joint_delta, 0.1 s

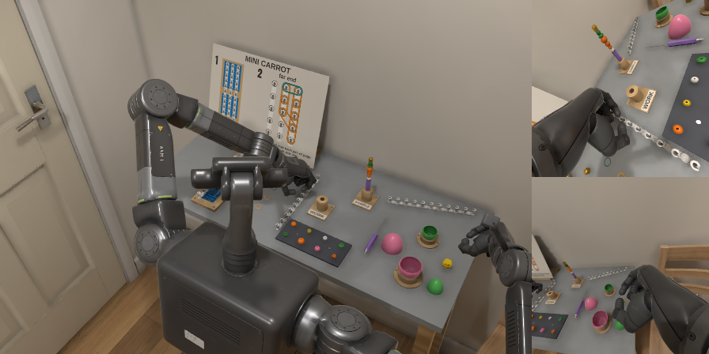R joints 86 102 -55 120 116 -51 44, 424 -335 221, 13 70 -71, 98 -18 1, 0, tips 18 36 106, 19 58 107, 6 43 75, -10 40 66, -22 39 60. L joints -34 147 29 115 83 -18 46, 513 144 45, 0 0 -100, -82 57 0, 7, tips 17 -31 106, 18 -62 108, 7 -43 74, -10 -41 66, -21 -39 59. Torso joints 168. Base. Camera -407 -428 1132, 58 44 -69, 55 -83 -5

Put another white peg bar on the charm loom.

R499499499500499502500500t500500500i500500500m500500500r500500500 L477489514499460489525501t500500500i500500500m500500500r500500500l500500499 T501
